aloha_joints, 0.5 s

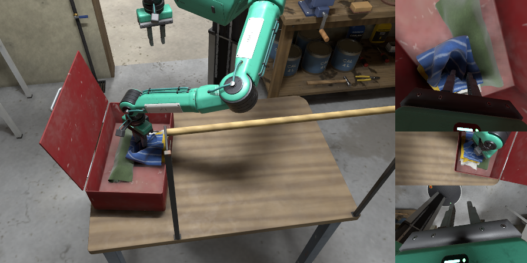R joints 111 19 -104 131 -80 73 53, 352 -21 364, 1 -1 -100, 81 -58 1, 30. L joints 65 18 -98 83 67 -72 68, 560 38 50, 0 1 -100, -3 -100 -1, 28. Torso joints 810. Base. Camera 1088 704 1091, -51 -38 -77, -60 80 0
[1.132, 0.322, -1.716, 1.447, 1.164, -1.261, 1.189, 0.25, 1.939, 0.333, -1.817, 2.278, -1.389, 1.271, 0.922, 0.27, 0.810, 0.000, 0.000, 0.000]

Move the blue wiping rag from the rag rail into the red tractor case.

[1.117, 0.315, -1.719, 1.426, 1.154, -1.247, 1.186, 0.25, 1.939, 0.333, -1.817, 2.278, -1.389, 1.271, 0.922, 0.27, 0.810, 0.000, 0.000, 0.000]
